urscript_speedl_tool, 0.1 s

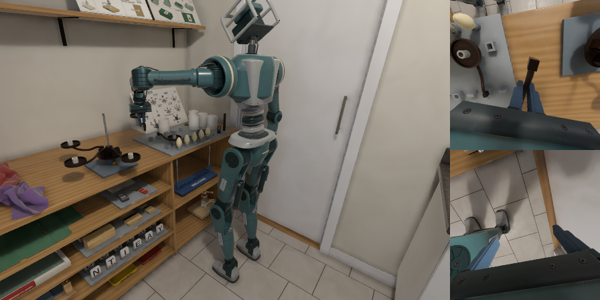R 312 939 1560, 0 100 0, 66 0 75, 110. L -454 453 1336, 1 100 0, -86 1 -52, 10. Base. Camera 1421, 2 41 91, 100 -5 0

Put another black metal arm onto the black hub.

speedl(in_tool([0.000, 0.000, 0.000, 0.00, 0.00, 0.00]), a=5) # right
rq_move(0) # right
speedl(in_tool([0.074, 0.263, -0.015, -0.05, -0.04, 0.29]), a=5) # left
rq_move(255) # left
set_base([0.000, 0.000, 0.00])
